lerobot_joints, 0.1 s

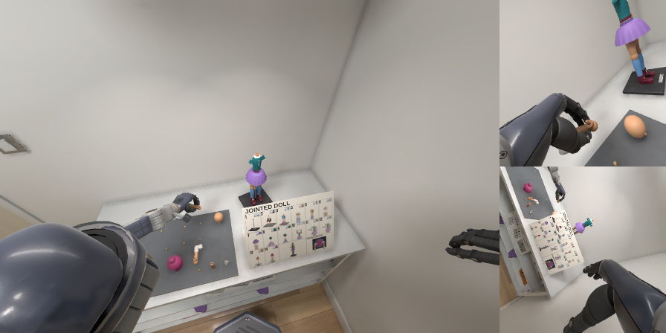R joints 91 65 -45 114 97 -101 -49, 359 -363 495, 30 -17 -94, 51 86 0, 96, tips 15 -12 123, 21 106 124, 4 106 125, -13 107 122, -28 104 102. L joints 100 60 -123 79 -3 -1 73, 452 451 148, 34 -8 -94, -93 -18 -32, 11, tips 15 -32 124, 24 -59 125, 6 -59 126, -10 -43 56, -22 -42 51. Torso joints 723. Base. Camera 109 30 850, 69 27 -68, 36 -93 0
{"right_j1.pos": 90.9, "right_j2.pos": 65.2, "right_j3.pos": -44.9, "right_j4.pos": 113.6, "right_j5.pos": 97.4, "right_j6.pos": -100.6, "right_j7.pos": -49.3, "right_grip.pos": 100, "right_thumb_x.pos": 14.9, "right_thumb_y.pos": -12.1, "right_thumb_z.pos": 123.1, "right_index_x.pos": 21.1, "right_index_y.pos": 105.7, "right_index_z.pos": 124.2, "right_middle_x.pos": 4.0, "right_middle_y.pos": 106.3, "right_middle_z.pos": 125.3, "right_ring_x.pos": -12.5, "right_ring_y.pos": 106.7, "right_ring_z.pos": 121.6, "right_little_x.pos": -28.1, "right_little_y.pos": 104.4, "right_little_z.pos": 102.2, "left_j1.pos": 99.9, "left_j2.pos": 59.9, "left_j3.pos": -122.8, "left_j4.pos": 79.4, "left_j5.pos": -2.6, "left_j6.pos": -0.6, "left_j7.pos": 73.2, "left_grip.pos": 12, "left_thumb_x.pos": 14.7, "left_thumb_y.pos": -32.5, "left_thumb_z.pos": 124.1, "left_index_x.pos": 23.8, "left_index_y.pos": -58.5, "left_index_z.pos": 125.4, "left_middle_x.pos": 6.3, "left_middle_y.pos": -59.1, "left_middle_z.pos": 125.8, "left_ring_x.pos": -9.7, "left_ring_y.pos": -43.1, "left_ring_z.pos": 55.7, "left_little_x.pos": -22.0, "left_little_y.pos": -41.7, "left_little_z.pos": 50.9, "t1.pos": 722.8, "forward.pos": 0.0, "left.pos": 0.0, "turn_left.pos": 0.0}

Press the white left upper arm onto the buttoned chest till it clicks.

{"right_j1.pos": 91.0, "right_j2.pos": 65.2, "right_j3.pos": -44.9, "right_j4.pos": 113.7, "right_j5.pos": 97.5, "right_j6.pos": -100.6, "right_j7.pos": -49.3, "right_grip.pos": 100, "right_thumb_x.pos": 14.9, "right_thumb_y.pos": -12.0, "right_thumb_z.pos": 123.1, "right_index_x.pos": 21.1, "right_index_y.pos": 105.6, "right_index_z.pos": 124.3, "right_middle_x.pos": 3.9, "right_middle_y.pos": 106.3, "right_middle_z.pos": 125.3, "right_ring_x.pos": -12.6, "right_ring_y.pos": 106.7, "right_ring_z.pos": 121.6, "right_little_x.pos": -28.2, "right_little_y.pos": 104.3, "right_little_z.pos": 102.2, "left_j1.pos": 94.9, "left_j2.pos": 58.1, "left_j3.pos": -119.1, "left_j4.pos": 82.1, "left_j5.pos": -6.6, "left_j6.pos": -7.0, "left_j7.pos": 68.6, "left_grip.pos": 0, "left_thumb_x.pos": 15.8, "left_thumb_y.pos": -41.7, "left_thumb_z.pos": 122.0, "left_index_x.pos": 22.6, "left_index_y.pos": -54.1, "left_index_z.pos": 123.8, "left_middle_x.pos": 6.4, "left_middle_y.pos": -53.5, "left_middle_z.pos": 123.2, "left_ring_x.pos": -9.9, "left_ring_y.pos": -42.4, "left_ring_z.pos": 55.8, "left_little_x.pos": -21.5, "left_little_y.pos": -41.3, "left_little_z.pos": 51.5, "t1.pos": 722.9, "forward.pos": -0.1, "left.pos": -0.1, "turn_left.pos": 0.0}
